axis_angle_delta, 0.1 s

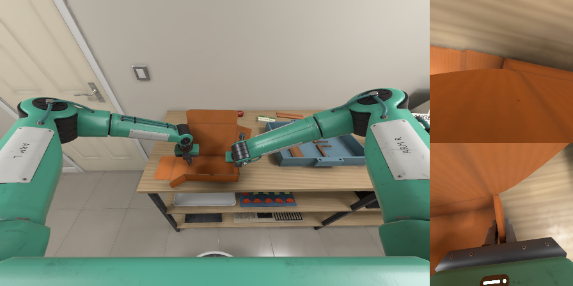R 590 -107 891, 47 -1 -88, -2 -100 1, 15. L 597 133 877, 7 0 -100, 1 -100 0, 2. Base. Head 0 46. Camera 134 0 1494, 70 0 -72, 0 -100 0

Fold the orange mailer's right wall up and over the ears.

right position: 0.1 -0.2 0.0; rotation: 0.32 -0.14 0.94 0.3; gripper: 0.0
left position: -0.1 -0.1 -1.1; rotation: 0.11 0.72 -0.69 0.6; gripper: 0.0
base: 0.0 0.0 0.0
